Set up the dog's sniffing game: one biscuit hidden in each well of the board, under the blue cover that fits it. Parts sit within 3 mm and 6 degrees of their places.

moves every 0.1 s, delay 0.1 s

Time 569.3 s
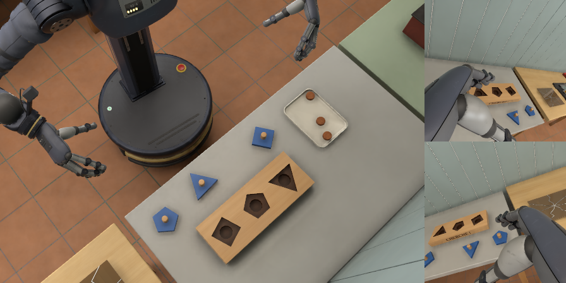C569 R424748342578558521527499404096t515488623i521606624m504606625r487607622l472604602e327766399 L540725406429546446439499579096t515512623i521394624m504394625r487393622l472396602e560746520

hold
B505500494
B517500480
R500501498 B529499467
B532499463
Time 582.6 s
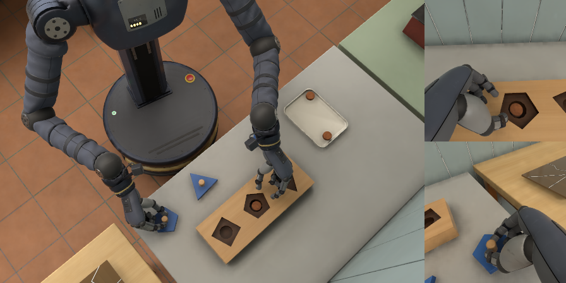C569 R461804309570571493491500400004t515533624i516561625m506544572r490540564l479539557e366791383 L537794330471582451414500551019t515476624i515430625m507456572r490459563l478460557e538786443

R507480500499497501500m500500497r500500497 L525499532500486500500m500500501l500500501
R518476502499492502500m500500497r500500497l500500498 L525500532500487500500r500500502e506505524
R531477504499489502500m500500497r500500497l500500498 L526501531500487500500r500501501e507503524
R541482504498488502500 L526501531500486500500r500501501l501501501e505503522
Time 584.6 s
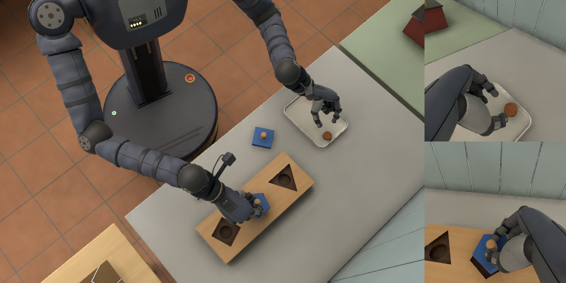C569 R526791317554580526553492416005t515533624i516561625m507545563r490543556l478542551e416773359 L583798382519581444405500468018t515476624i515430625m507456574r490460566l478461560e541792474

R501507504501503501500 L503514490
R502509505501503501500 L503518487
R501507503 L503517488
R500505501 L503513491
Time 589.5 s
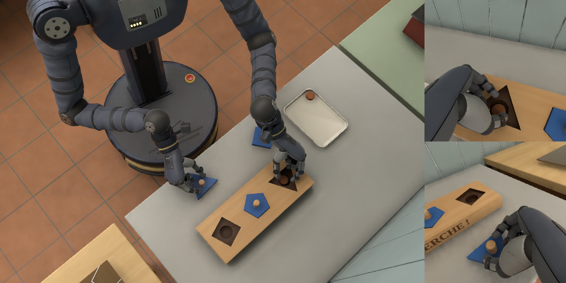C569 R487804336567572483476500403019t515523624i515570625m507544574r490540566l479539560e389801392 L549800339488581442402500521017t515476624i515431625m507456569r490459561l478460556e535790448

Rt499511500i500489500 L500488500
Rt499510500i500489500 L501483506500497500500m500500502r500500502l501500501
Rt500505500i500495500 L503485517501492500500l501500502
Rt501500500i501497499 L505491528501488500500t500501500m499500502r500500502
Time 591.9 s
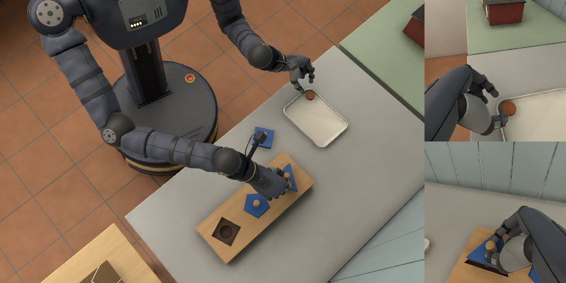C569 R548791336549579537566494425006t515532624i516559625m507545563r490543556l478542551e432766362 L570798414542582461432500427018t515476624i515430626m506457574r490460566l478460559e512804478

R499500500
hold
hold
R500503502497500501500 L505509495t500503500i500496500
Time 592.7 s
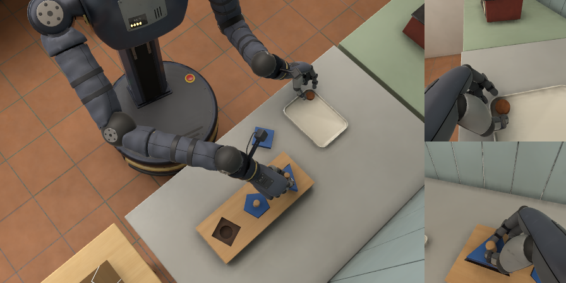C569 R548794336548581534566492426006t515532624i516559625m507545563r490543556l478542551e432767362 L574806410542582462432500427023t515479624i515426626m506457574r490460566l478460559e512804477

R501503503501500500500e499498498 L503505498
R501504502504500499500e498497497 L501503499
R499506498506500498500e498498497 Li500502500
R498507496507500497500e499500499
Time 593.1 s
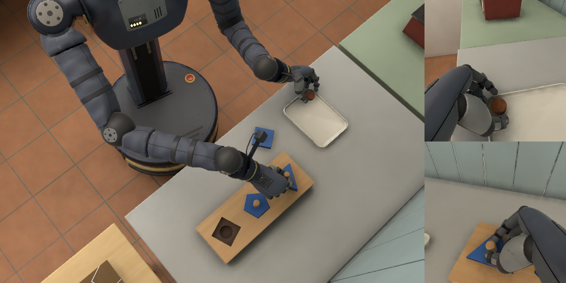C569 R548796337549579538566495425006t515532624i516559625m507545563r490543556l478542551e432766362 L574807410542582462432500426024t515479624i515425626m506457574r490460566l478460559e512804477

R499507496507500497500 Lt499501500i499503500
hold
Li500504499
R500501500
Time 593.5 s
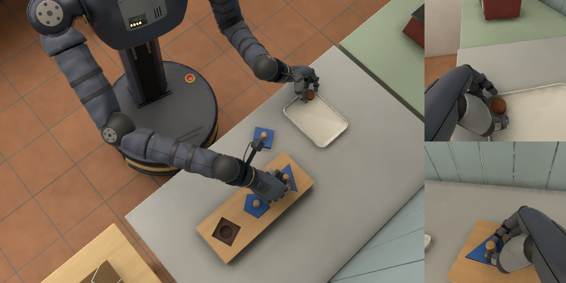C569 R548798337551575543566498425006t515532624i516559625m507545563r490543556l478542551e432767362 L574807410542582462432500426024t515479624i515425626m506457574r490460566l478460559e512804477

Li500504499
hold
Li500504500
Rt500507498i501494498 Lt499492500i500501500
Rt499500500i500499500 Lt499488500i501500500
R500500499t500498500i500501500 Lt500499500i501503500
R499499499t500497500i500502500 Lt500499499i501508499m500500498r500500499l501500499
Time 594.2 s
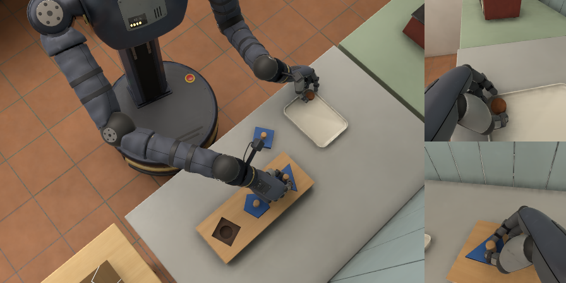C569 R548798337551575543566498425007t515531624i516560626m507545563r490543556l478542551e432767362 L574807410542582461432500427019t516474625i515425625m506457574r490460566l478460559e512804477

R498494498t500496500i499504500 Lt500499499i501509499m500500497r500500497l501500497
R496486497t500493500i499509500m500500502r500499502l500499501 Lt499496499i500510499m500500497
R490482494501501500500t500485500i500517500m500498506r500496503l501498505 L500496499m500500497r500500497l500500498
R481483491501503500500t500488500m500499504r500499505l500499503 L500487500t499496499i500507499m500500497r500500497l500500498e507499495
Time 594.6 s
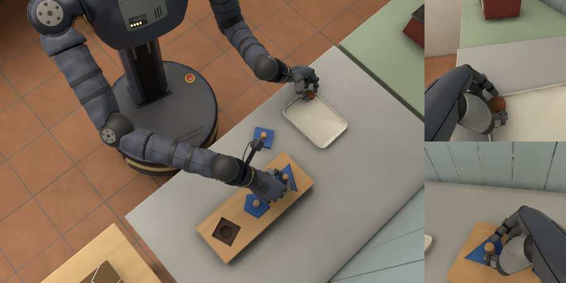C569 R547795336551575542566498425014t515526624i515565626m507545564r490543556l478542551e431766361 L574807410542582462432500426014t517473624i516430625m506457571r491460563l479460557e511804477

R472487488500504500500m499499507r500499503l501499505 L495481492500504500500t500495499i501507499m500500497l500500498e509498492
R466490487501504499500m499500506r500501505l501499504 L487481479500511500500m500500497r500500497l500500498e508498489
R464491486501504499500 L480483468500516500500t500498500i500503500m500500497r499499498l500499498e506498485
R464493486501504499500l500499502 L477486463500517500500t499502501i499499501m500500507r499500506l500501505e504498482
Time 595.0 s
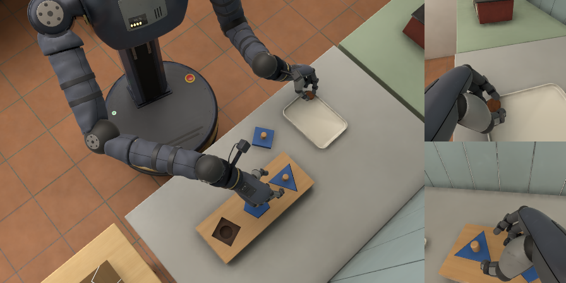C569 R536789331554574540562498421032t515514624i515579626m506544572r490541562l479540557e419768356 L572800405539582458427500432006t516468623i516437624m506457567r491460560l479460554e515804474

R478496492m500500501r500500502 L485492475500510500500t499500501i499501501e502499488
Rl500500501 Li500501500m500499506
R501499501500500501500 Lt500501501i500501500m500499502r500499502
Rr500499501 Lt500499500i500502500
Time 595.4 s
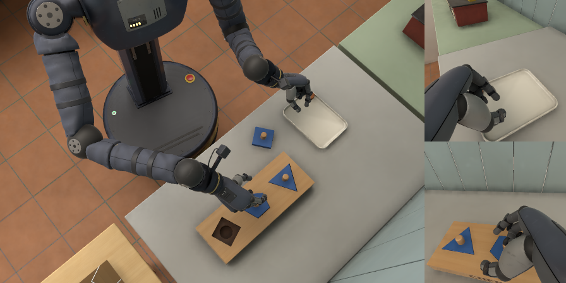C569 R526787327556573539559498419032t515514624i515579626m506544574r490541565l478539559e410769355 L565797394532582453417501444006t515469624i515438625m506457574r490460566l479461559e516803468

R500500500500500500500 Lt500500501i500499500
Lt500496499i500502499
Lt500499500i500500501
Li500500501
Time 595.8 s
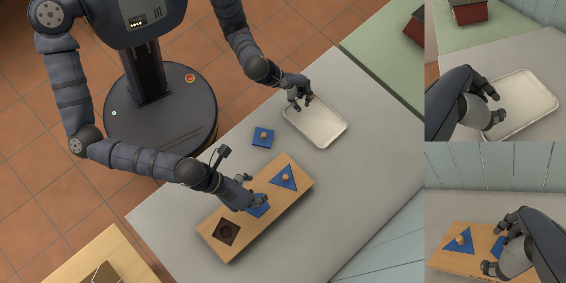C569 R526787327555574539558499419032t515514624i515579626m506544574r490540566l478539560e410769355 L565797395532582453417500444006t515468624i516439625m507456574r490460566l479461559e516803468

R497499499500501500500 L501500502t500508500i500492500
R485497495500504500500 L502501505500498500500t500513500i500488499
R473496490501506499500 L504502509500496500500t500511500
R462494486501506499500 L506503514500496500500
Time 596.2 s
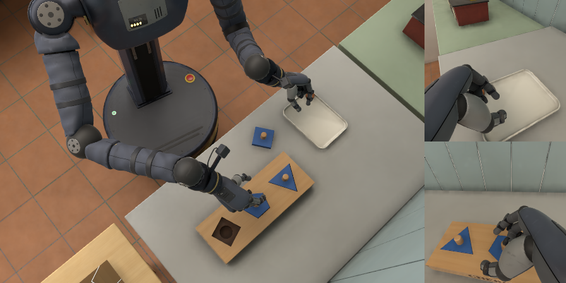C569 R523786326556574537556499417032t515514624i515579626m506544574r490540566l478539560e408770354 L566797396532582454418500443014t515474624i516433625m507456574r490460566l479461559e516803469

R456493484500507500500 L508504518500496500500
R454492483500507500500 L510506521499495500500
R454492483501506499500 L511507521499495500500e492502514
R454493483501506499500 L511508517500496500500
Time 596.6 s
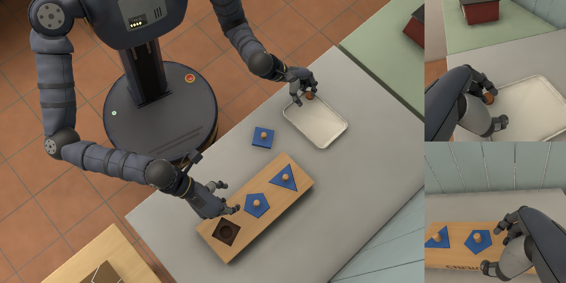C569 R503783318561573530546499411032t515514624i515579626m506544574r490540566l478539560e387771354 L570799405536582455422500437023t515480624i515427625m507456574r490460566l479461559e513804476

R454493483501507499500e461493502 L509509513500496500500
R454493483501507500500 L506509509500496499500
R455492483501507500500 L504507505500496499500
R455492483501506499500 L502504502
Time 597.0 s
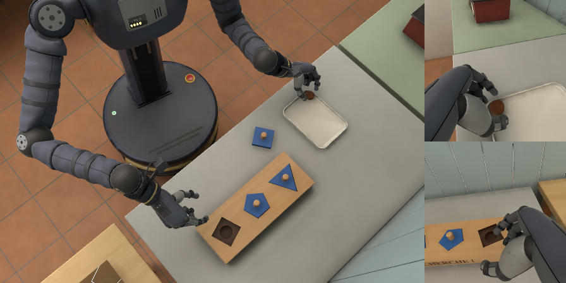C569 R484780311565572525537499407032t515514624i515579626m506544574r490540566l478539560e374769355 L574803410538582457426500433024t515480624i515427625m507456574r490460566l479461559e512804479

R457492483501506499500
R465493487500507500500
R476496492500506500500
R489498496
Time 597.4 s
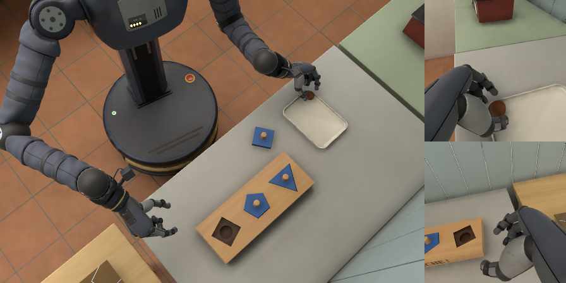C569 R466776303568571519527500404032t515514624i515579626m506544574r490540566l478539560e360765359 L574804410540582458427500431024t515480624i515427625m507456574r490460566l479461559e511804479

hold
R500500499
hold
hold
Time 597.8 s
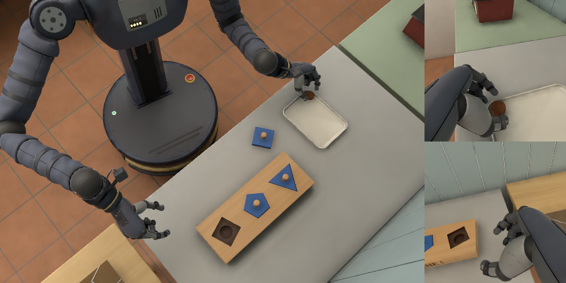C569 R463776302568571518525500403032t515514624i515579626m506544574r490540566l478539560e358764359 L574804410540582458427500432024t515480624i515427625m507456574r490460566l479461559e511804479

L498502499
L496503498
L496503497
L495501496
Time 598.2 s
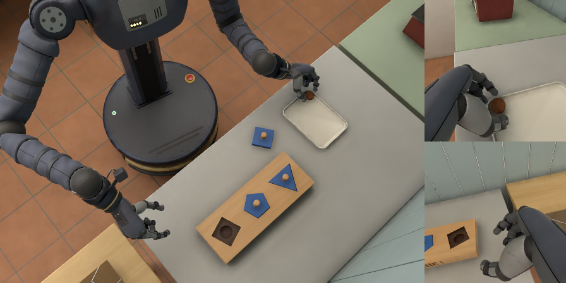C569 R463776302568571517525500403032t515514624i515579626m506544574r490540566l478539560e358764359 L573805409539582458427500432024t515480624i515427625m507456574r490460566l479461559e511804479

L493500494
L492500493
L493500492
L493500492
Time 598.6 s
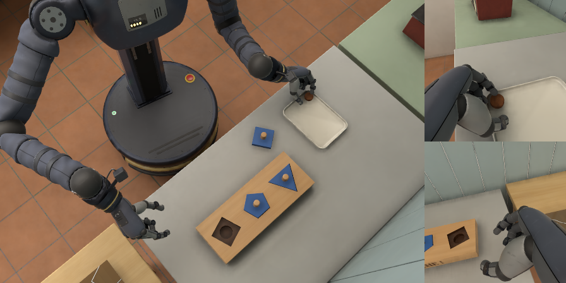C569 R463776302568571517525500403032t515514624i515579626m506544574r490540566l478539560e358764359 L570805407540582458427500432024t515480624i515427625m507456574r490460566l479461559e509805477

L494500494
L496500496
L498500498
L499500499
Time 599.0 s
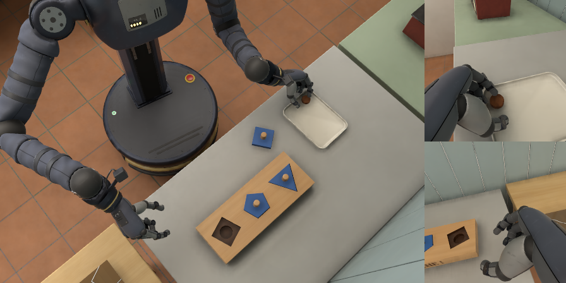C569 R463776302568571518525500403032t515514624i515579626m506544574r490540566l478539560e358764359 L568805404540582458427500431024t515480624i515427625m507456574r490460566l479461559e508805474

hold
hold
L501499501t500499500
L503498502t500494500i500504500m500500499r500500499l500500499
L505499504t500492499i500506499m500500497r500500497l501500497
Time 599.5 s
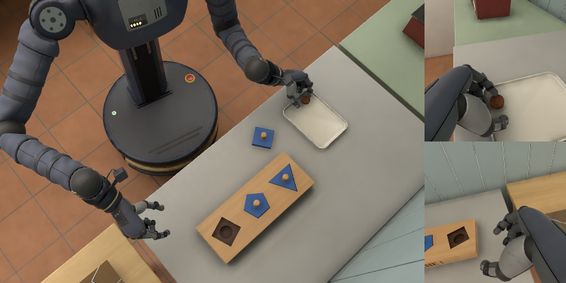C569 R463776302568571518525500403032t515514624i515579626m506544574r490540566l478539560e358764359 L568804404539582458427500432021t515478624i516428625m507456574r490460566l478461559e508805474

L506501505i500506499
L505504504t500503500i499498500m500500501r500500501l500500501
L503506502i499496501l500500502e503499504
L501506501
